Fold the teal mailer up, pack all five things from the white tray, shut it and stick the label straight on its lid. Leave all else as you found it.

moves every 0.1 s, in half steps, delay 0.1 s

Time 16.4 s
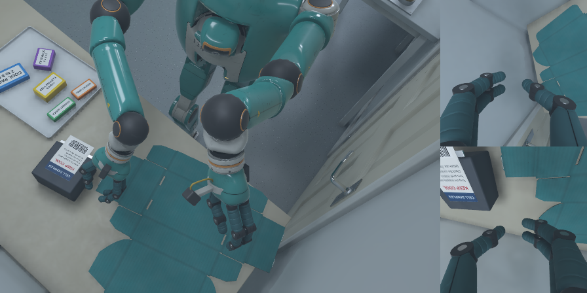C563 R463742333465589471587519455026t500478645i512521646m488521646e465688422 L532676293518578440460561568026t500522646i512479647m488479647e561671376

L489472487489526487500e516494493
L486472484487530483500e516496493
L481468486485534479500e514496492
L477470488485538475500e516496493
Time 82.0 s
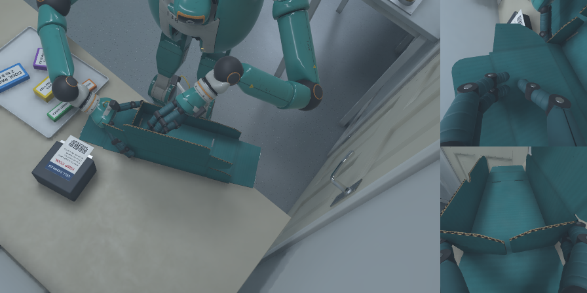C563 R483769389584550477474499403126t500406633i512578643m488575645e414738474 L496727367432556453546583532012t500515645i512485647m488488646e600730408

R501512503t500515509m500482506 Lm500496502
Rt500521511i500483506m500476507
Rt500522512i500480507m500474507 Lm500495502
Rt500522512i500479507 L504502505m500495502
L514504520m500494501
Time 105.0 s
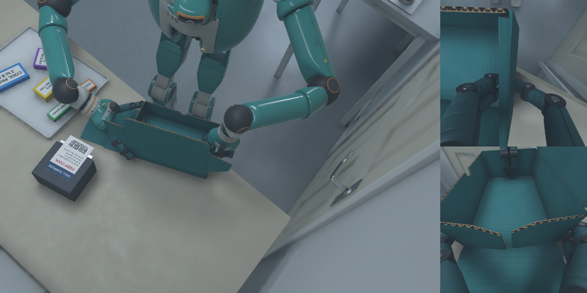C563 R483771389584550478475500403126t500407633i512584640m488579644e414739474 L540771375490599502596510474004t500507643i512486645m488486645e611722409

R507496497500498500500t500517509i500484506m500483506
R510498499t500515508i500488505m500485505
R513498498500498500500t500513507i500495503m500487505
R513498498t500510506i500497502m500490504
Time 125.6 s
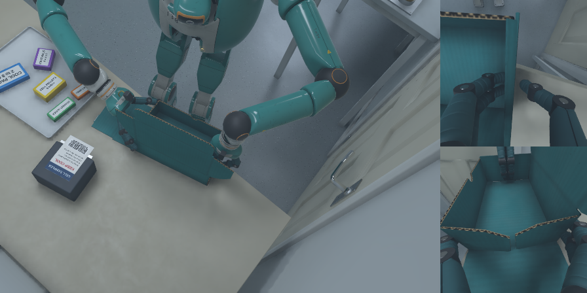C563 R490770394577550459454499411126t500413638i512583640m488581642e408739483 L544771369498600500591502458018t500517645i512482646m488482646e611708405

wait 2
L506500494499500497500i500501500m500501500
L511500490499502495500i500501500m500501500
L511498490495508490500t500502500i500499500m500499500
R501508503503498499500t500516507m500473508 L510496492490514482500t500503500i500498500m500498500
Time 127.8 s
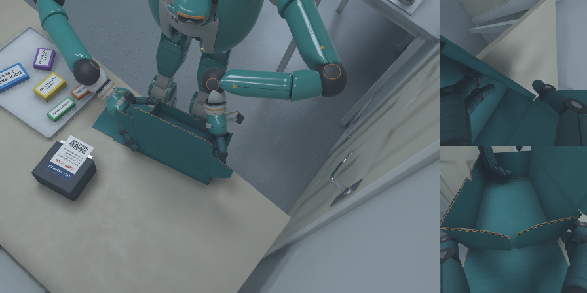C563 R490770394577549459453499411126t500414638i512584640m488581642e409740482 L541761366511575434513433426061t500538645i512457647m488463647e608698403

L496500500504534500500
L497500498505530499500i500509499
L499500497504520500500t500500501i500507499
Lt500496500i500504499m500503499
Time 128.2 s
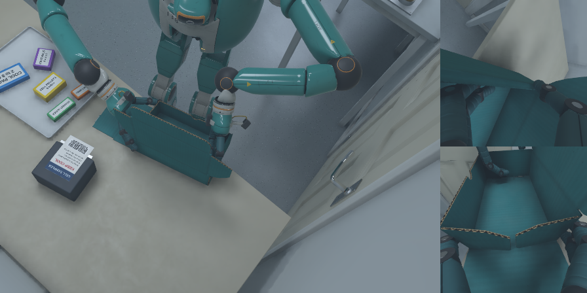C563 R491770394577549459453499412126t500414638i512584640m488581642e408740483 L539761367495576436495436424063t500541645i512460647m488463647e614695405

L501502498501502498500t500492499i500505499m500505499
Lt500492499
hold
L500506500509504496500
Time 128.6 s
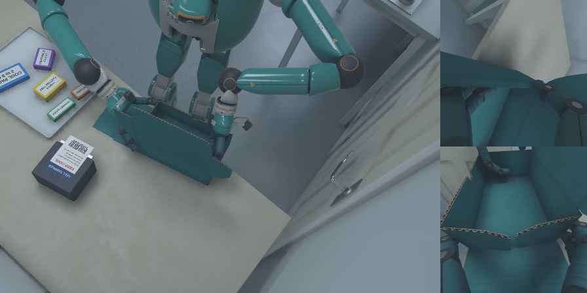C563 R491770394577549459453500412126t500414638i512584640m488581642e408740483 L539761366494577436495436424060t500539645i512458647m488467646e614695405

L498508499514506497500
L498508499
L499510497504502498500t500495500i500507500m500502500
L500514500i500506500m500501500
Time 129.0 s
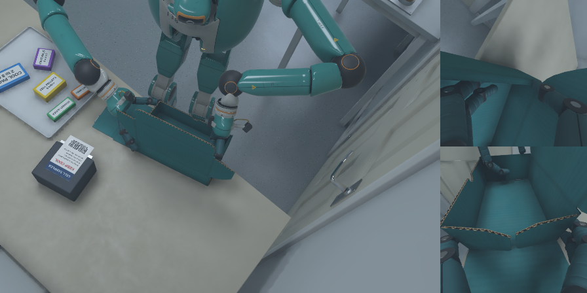C563 R491770394577550459453500412126t500414638i512584640m488581642e409740482 L539762367494580440493440420056t500537645i512460646m488467646e614694406

L500516500t500497500i500504500
L501520498t500497500m500499500
L499522497t500497500i500502500m500498500
Lt500497500
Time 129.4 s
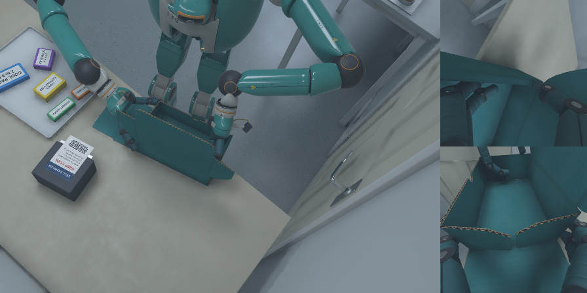C563 R490770394576550459453500412126t500415638i512584640m488580642e408740483 L539763367494580440493440421057t500539645i512461646m488468646e614695405

R500508500 Lt500497501m500498501
hold
hold
Rt500507504i500497502m500487505 L500520496
Rt500499500i500500501m500501500 L500522496t500493500i500502500m500502499
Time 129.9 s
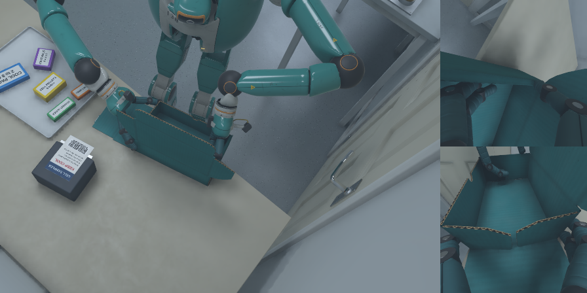C563 R490770394576550458452500412126t500415639i512584640m488579642e408740483 L539763367494579440493439421060t500541645i512462646m488466647e614695405

Rt500498499i500501499m500502499 Lt500492500i500503500
Ri500501499 Lt500491500m500503500
Rt500499499 Lt500490500i500504500m500502500
hold
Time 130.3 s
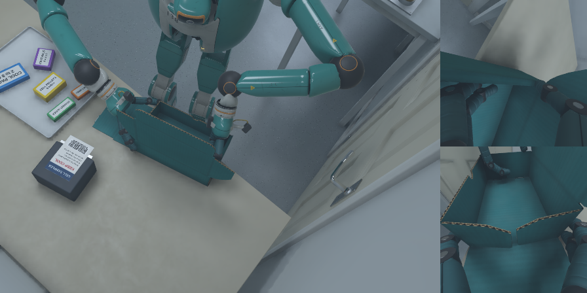C563 R490771395577550460453500411126t500413638i512586639m488582641e409740483 L539764367494579439493439421060t500542645i512462646m488468646e614695405

R503500495m500499500 L498520499505498499500i500503500
R505500496 L497520498505494499500t500491500i500502500m500499500
R505500496 L495520497507492497500t500492500i500501500
R506498494 L494522499508492498500t500493500m500498500
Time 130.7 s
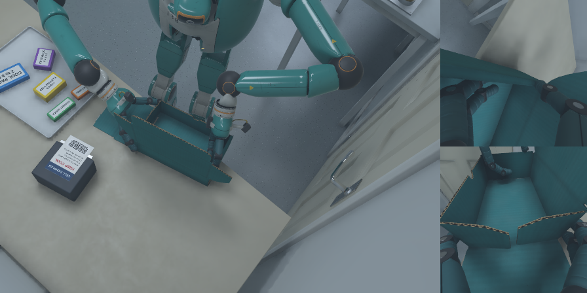C563 R491771394577550460454500411126t500412636i512588637m488583640e409740482 L539764366496579439496439421058t500541645i512463646m488468646e612696404

R506498494t500502501 L494522499507492500500t500494500i500499500
R506498494t500503501i500497501m500497501 L496522500507492500500m500498500
Li500500501m500499500
R503500495t500504502i500496502 Lt500489500i500502500m500501500
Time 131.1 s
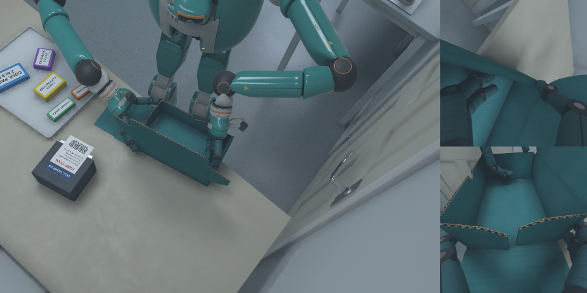C563 R492770394577550460454500411126t500411636i512588637m488583640e409740482 L538764366500579439502439421061t500543645i512463646m488467646e610697404

Rt500498499i500501500m500503499 Lt500488500i500503500m500503500
Rt500501501i500498501m500501500
Rt500506503i500494503m500496502
Rt500510505i500491505m500493503
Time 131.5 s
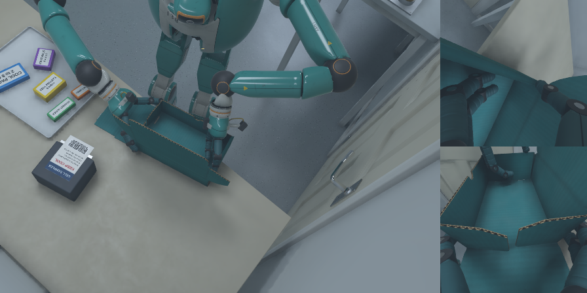C563 R492770394577550460454500411126t500409635i512589637m488585639e410740481 L538764366500579439502439421059t500542645i512464646m488469646e610697403

Rt500511506i500491505m500492504 Lt500490500i500501500m500499500
Rt500517509i500485507m500487506 Lt500491500m500498500
Rt500518509m500486506 Lt500492500i500499500
Rt500519508i500488505m500485506 Lt500493500m500498500
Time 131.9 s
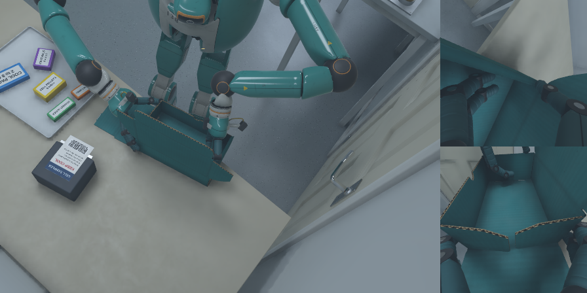C563 R492770394577550460454500411126t500413637i512583640m488582641e409740482 L538764366500579439502439421060t500543645i512464646m488468646e610697403

Rt500520508i500489505m500484506 L499520502507502497500
L499516502t500491500i500501500
Rt500519508 L498508499505504499500t500488500i500502500m500502500
L499504497503506499500
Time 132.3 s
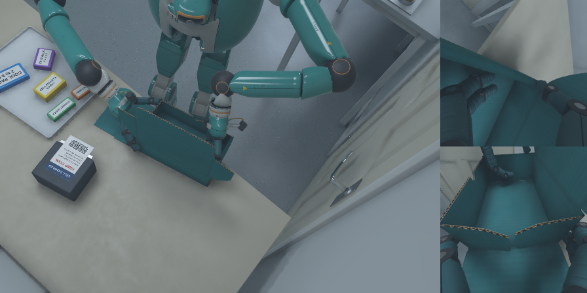C563 R492770394577550461454500411126t500414637i512583640m488582641e409740482 L538764366500579439501439421061t500543645i512464646m488467646e610697403

R500504496 L500500500503506499500
R502506497 L499496502501506498500
L500494500500506500500t500493500
L505498499500514500500t500498500m500497500
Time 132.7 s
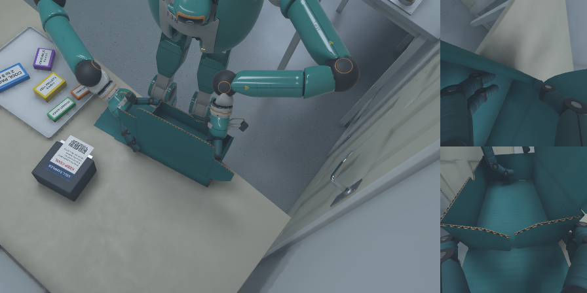C563 R492770394577550461455500411126t500414638i512583640m488582641e410740481 L538762366498579438498438421052t500535645i512464647m488469646e611696404

R498508499 L508500498500522500500m500496500
L507502500500516500500t500503500i500499500
Rm500483506 L503502499t500504500i500498500m500496500
L500502500501502498500
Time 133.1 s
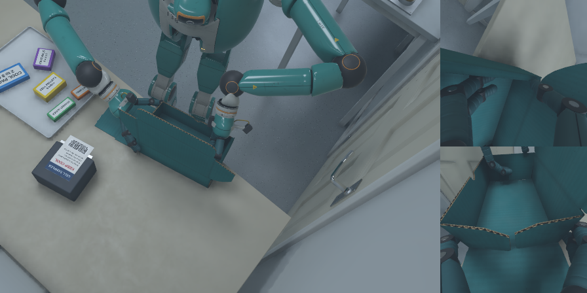C563 R492770393577550461455500411126t500414638i512583640m488582641e410740481 L539762366491578439489438422053t500535645i512464647m488466646e616694406

Li500498500
Li500498500
Li500498500
L501502498500496500500
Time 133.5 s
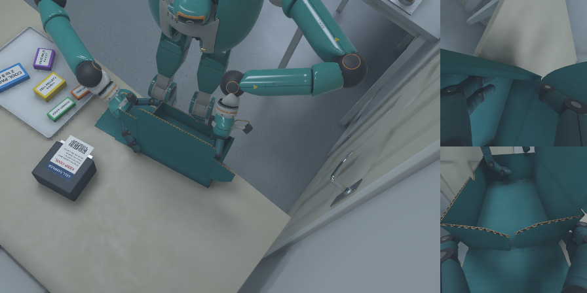C563 R492770393577550461455500411126t500414638i512583640m488582641e410740481 L539762366491579439488438422057t500538645i512463646m488463646e616694406

L502500497500492500500i500498500
Ri500489505m500482507 L502500497500492500500
L501502498500492500500
L501506498
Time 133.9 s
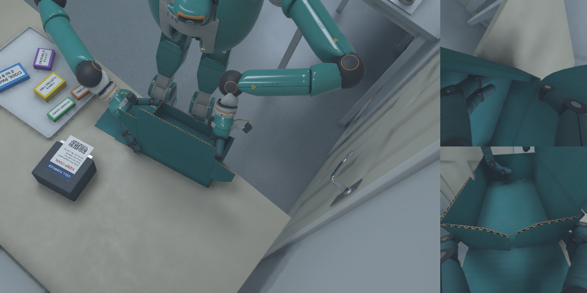C563 R492770393577550461455500411126t500414638i512583640m488582641e410740481 L539762366494579438493438422058t500538645i512462646m488463646e614695405

L501510498501498498500
L503512499
L502512501
L503510499500504500500t500500501
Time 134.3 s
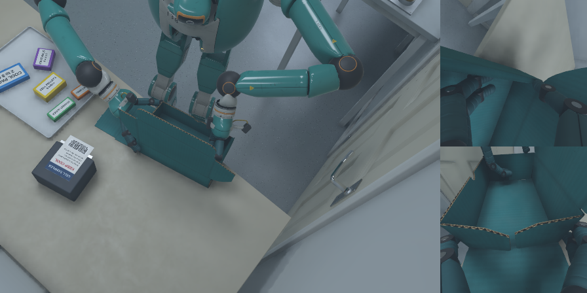C563 R492770393577550461454500411126t500414638i512583640m488582641e410740481 L539763366495579438494438422060t500539645i512462646m488463646e614695405

L504510498500510500500
L505508499501512498500i500500501
L505508499503510499500t500498501
L504508498503510499500
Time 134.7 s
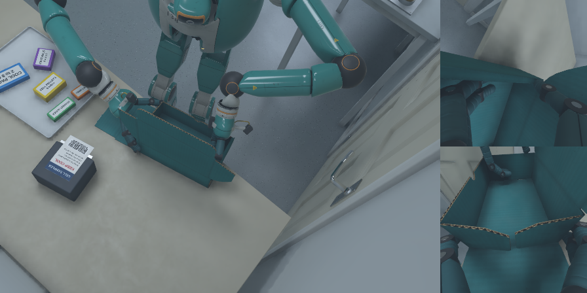C563 R492770394577550461454500411126t500414638i512583640m488582641e410740481 L540763366491578438489438423061t500541646i512462647m488463646e616695406

Rt500518508i500490505m500480507 L504508498503510499500t500497500
L504508498503508499500t500496500
Li500501500
hold
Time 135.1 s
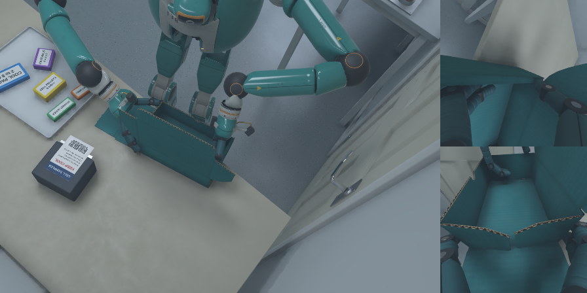C563 R492770393577550460454500411126t500414638i512584640m488582641e410740481 L540763366487578439485438423061t500540646i512462647m488463646e618694407

Lt500495500
Rt500516507i500491504m500482507 L505508496501500498500
Rt500514506i500493503m500484506 L503510495i500501499
Rt500512506i500495503m500486506 L504514498t500495499
Rt500511505i500496502m500486505 L504516498t500494499
L504518498503498499500
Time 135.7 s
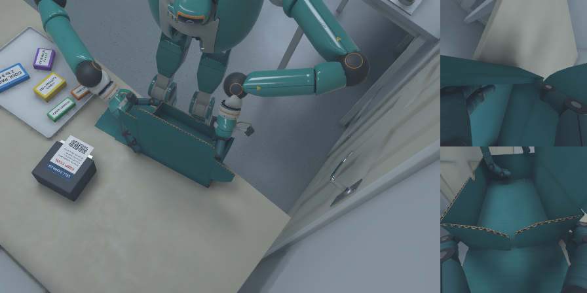C563 R492770394577550460454500411126t500414638i512584639m488582641e410740481 L540763366488578438485437424060t500540645i512463646m488463646e618695407

Rt500511505 L505518496
Rt500512506i500494503m500485506 L505520496t500493500
Rt500513507i500492504m500483507 L504522498
Rt500514507 L505524499t500492501i500501501
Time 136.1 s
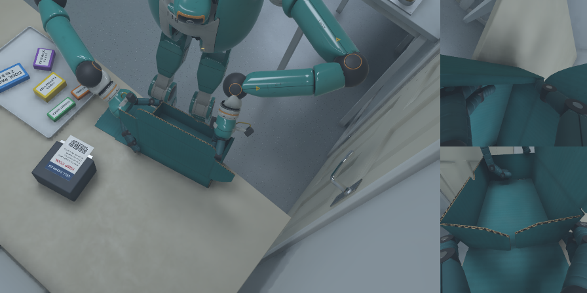C563 R492770394577549460454500411126t500414638i512584640m488582641e410740481 L539764366487577438486436424061t500541645i512463646m488463646e617695407

Lt500491500
Rt500512506i500495503m500485506 L507522497507498497500
Rt500510505i500497502m500487505 Lt500489500
Rt500508504i500498501m500489505
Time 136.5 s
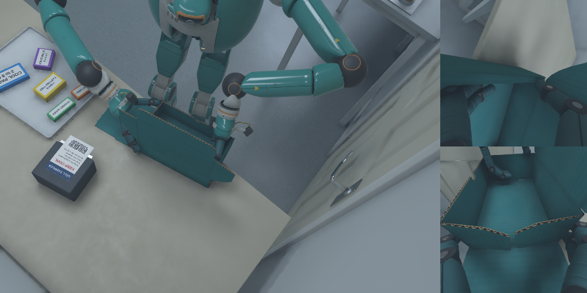C563 R492770394577549460454500411126t500414638i512585640m488582642e410740481 L539764366488577437486436425061t500542645i512463647m488463646e617696407

Rt500506503i500499501m500490504 Lt500488500
Rt500505502i500499500m500491504
Rt500503502i500499500m500491504 L508520498t500487499i500499500
Ri500499500 L509520496508500498500t500486499
Rt500505503i500498501m500489504 L508522495508502498500t500485499
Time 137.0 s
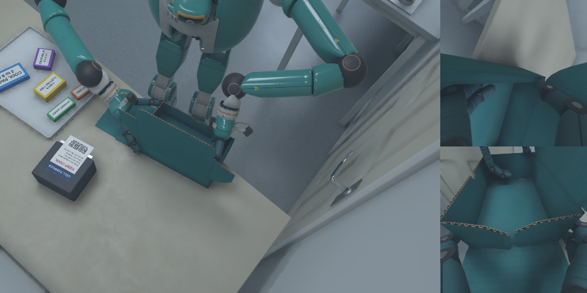C563 R492771394577550460454500411126t500413638i512585639m488582642e410740481 L539764365488577437485436425061t500541645i512463647m488463646e617696407

Rt500507503 L508522495508502498500
Rt500507504 L508522495509504496500t500485499
Rt500506503 L509524494509504496500
Rt500508504i500497502m500488505 L509526494508504495500t500485499
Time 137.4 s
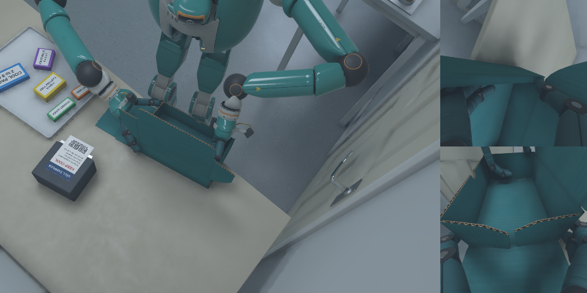C563 R492771394577550460454500411126t500413638i512585639m488581642e410740481 L539764365486577437483436425060t500540645i512461647m488463646e618695407

hold
Rm500489505 L508528495509502496500t500485499i500502500
Rt500507504i500498501 L508530495512500496500
Rt500506503i500499501 Li500503500
